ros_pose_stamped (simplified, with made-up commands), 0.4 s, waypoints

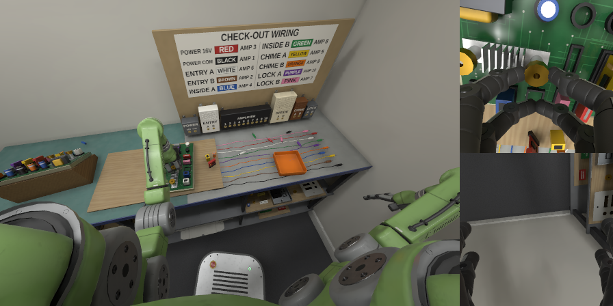R 319 -543 126, 0 0 -100, 98 20 0, 126, tips 18 -74 147, 18 74 147, -18 74 147, -18 -74 147. L 495 301 79, 3 -8 -100, 93 37 0, 18, tips 19 17 146, 18 -17 147, -18 -6 142, -18 6 142. Base. Camera 108 6 708, 61 5 -79, 9 -100 0
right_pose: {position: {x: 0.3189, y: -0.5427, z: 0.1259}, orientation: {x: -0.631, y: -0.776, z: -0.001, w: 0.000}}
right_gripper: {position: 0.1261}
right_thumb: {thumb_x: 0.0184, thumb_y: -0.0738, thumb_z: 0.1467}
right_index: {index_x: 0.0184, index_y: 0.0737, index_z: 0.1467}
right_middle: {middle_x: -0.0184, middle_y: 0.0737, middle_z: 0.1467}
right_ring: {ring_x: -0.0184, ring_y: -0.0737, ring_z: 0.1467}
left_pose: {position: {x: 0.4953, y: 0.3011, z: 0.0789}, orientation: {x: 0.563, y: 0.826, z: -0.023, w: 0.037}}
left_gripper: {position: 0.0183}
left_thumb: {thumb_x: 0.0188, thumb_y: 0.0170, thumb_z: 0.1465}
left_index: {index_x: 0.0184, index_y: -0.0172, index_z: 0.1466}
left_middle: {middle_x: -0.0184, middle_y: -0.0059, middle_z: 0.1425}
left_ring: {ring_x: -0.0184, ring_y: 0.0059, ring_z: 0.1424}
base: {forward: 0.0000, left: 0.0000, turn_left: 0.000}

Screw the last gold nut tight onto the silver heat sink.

right_pose: {position: {x: 0.3189, y: -0.5426, z: 0.1260}, orientation: {x: -0.631, y: -0.776, z: -0.001, w: 0.000}}
right_middle: {middle_x: -0.0184, middle_y: 0.0736, middle_z: 0.1467}
left_pose: {position: {x: 0.4794, y: 0.3024, z: 0.0788}, orientation: {x: 0.868, y: 0.495, z: -0.038, w: 0.022}}
left_gripper: {position: 0.0037}
left_thumb: {thumb_x: 0.0185, thumb_y: 0.0023, thumb_z: 0.1406}
left_index: {index_x: 0.0184, index_y: 0.0034, index_z: 0.1377}
left_middle: {middle_x: -0.0184, middle_y: 0.0012, middle_z: 0.1385}
left_ring: {ring_x: -0.0184, ring_y: -0.0014, ring_z: 0.1384}
base: {forward: -0.0001, left: 0.0002, turn_left: 0.000}
